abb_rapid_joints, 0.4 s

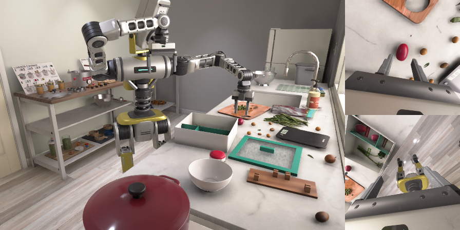R joints 125 8 -79 98 -53 98 -84, 276 39 344, 0 0 -100, 0 -100 0, 110. L joints 73 107 -85 111 91 -78 136, 267 512 78, 0 0 -100, 74 67 0, 49. Torso joints 481. Base. Camera 1329 -307 504, -88 33 -33, 35 94 0
T_ROB_R: MoveAbsJ [124.9,8.1,-79.4,98.3,-53.1,98.4,-83.7], vmax, fine, tool0;
T_ROB_R: g_MoveTo 110.0;
T_ROB_L: MoveAbsJ [73.2,107.1,-84.8,111.1,90.8,-78.1,136.5], vmax, fine, tool0;
T_ROB_L: g_MoveTo 49.0;
Set_torso [481.3];
Set_base [0.0,0.0,0.0];

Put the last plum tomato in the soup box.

T_ROB_L: MoveAbsJ [72.5,106.8,-85.9,111.1,90.3,-76.5,135.3], vmax, fine, tool0;
